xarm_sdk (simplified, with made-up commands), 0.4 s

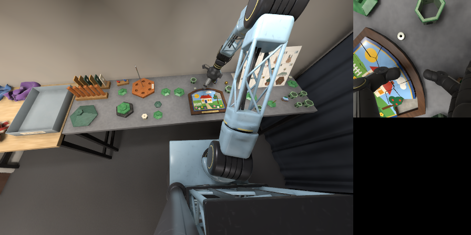R 679 -68 43, -12 24 -96, 81 -54 -23, 47, tips 0 -36 158, 30 124 158, 0 34 160, -30 129 153. Base. Head -2 63. Camera 3 201 804, 45 -1 -89, -3 -100 0
arm.set_servo_cartesian([679.3, -67.9, 42.6, -166.5, -7.4, 54.4])
arm.set_gripper_position(260)
arm.move_thumb(0.0, -36.3, 158.2)
arm.move_index(30.3, 123.5, 158.1)
arm.move_middle(0.0, 33.6, 159.9)
arm.move_ring(-30.3, 128.6, 153.2)
base.move(0.0, 0.0, 0.0)
head.move(-1.7, 63.0)

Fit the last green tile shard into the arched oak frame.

arm.set_servo_cartesian([675.1, -60.9, 49.6, -164.6, -7.7, 54.4])
arm.set_gripper_position(262)
arm.move_thumb(0.0, -37.1, 158.2)
arm.move_index(30.3, 126.4, 156.0)
arm.move_middle(0.0, 33.5, 159.8)
arm.move_ring(-30.3, 116.0, 164.2)
head.move(-1.6, 63.0)
